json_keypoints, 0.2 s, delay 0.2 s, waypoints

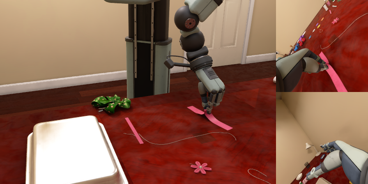R 489 -79 428, 51 86 -7, 86 -51 8, 81, tips 13 -10 103, 18 89 104, 3 90 105, -11 90 102. L 379 393 25, 0 1 -100, -54 -84 0, 0, tips 12 -35 105, 14 -45 106, 5 -38 53, -8 -35 48. Camera 1124 526 395, -83 -39 -40, -43 90 0
{"right": {"points": [427.6, -181.8, 436.4, 445.8, -53.5, 424.4, 532.1, -104.4, 432.6], "thumb": [12.5, -10.3, 103.3], "index": [17.8, 89.0, 104.3], "middle": [3.3, 89.6, 105.3], "ring": [-10.6, 89.9, 102.2]}, "left": {"points": [379.4, 392.6, 145.5, 374.0, 384.9, 25.4, 384.8, 401.7, 25.5], "thumb": [12.3, -34.9, 105.3], "index": [13.5, -45.4, 106.1], "middle": [5.1, -37.7, 53.1], "ring": [-8.3, -34.9, 47.9]}}

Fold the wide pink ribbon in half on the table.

{"right": {"points": [427.0, -181.9, 435.7, 445.2, -53.6, 423.9, 531.6, -104.6, 432.2]}, "left": {"points": [372.7, 382.3, 163.4, 373.3, 383.7, 43.0, 384.0, 400.5, 44.9], "thumb": [14.8, -54.9, 97.2], "index": [17.9, -24.3, 97.4], "middle": [5.1, -38.2, 53.1], "ring": [-8.3, -35.3, 47.4]}}
